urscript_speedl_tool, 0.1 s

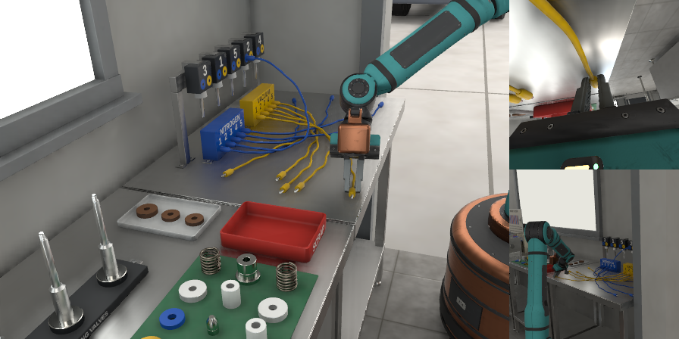R 193 533 979, -14 77 -63, 97 -1 -23, 13. Camera 1349, -2 44 90, 100 6 0

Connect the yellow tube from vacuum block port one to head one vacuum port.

speedl(in_tool([-0.051, -0.001, -0.070, 0.00, 0.00, 0.00]), a=5)
rq_move(255)
